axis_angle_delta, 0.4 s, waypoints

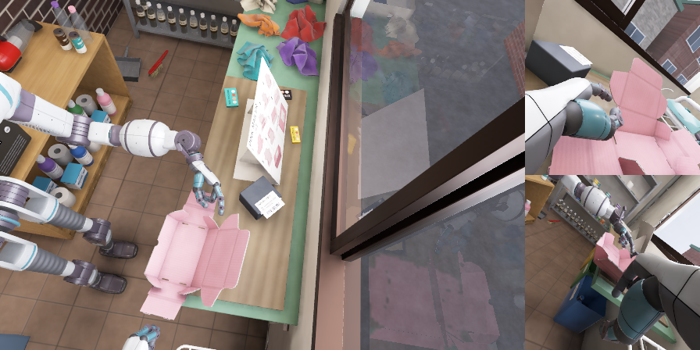R 522 -282 888, 22 25 -94, 7 96 27, 32, tips 21 22 153, 22 94 155, 8 54 93. L 563 166 891, -10 -92 -37, -100 10 1, 0, tips 45 -81 134, 38 -141 147, 8 -51 92. Base. Camera 734 -185 1949, 3 44 -90, 98 14 11

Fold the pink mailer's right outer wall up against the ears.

right position: 0.0 0.0 0.0; rotation: 0.90 -0.12 -0.41 0.1; gripper: 3.2; thumb: 0.0 0.0 0.0; index: 0.0 0.1 0.0; middle: 0.0 0.0 0.0
left position: -0.1 0.0 0.1; gripper: 11.9; thumb: -2.1 12.4 -0.1; index: -0.8 -1.8 -1.6; middle: -0.2 -10.8 4.0
base: 0.0 0.0 0.0
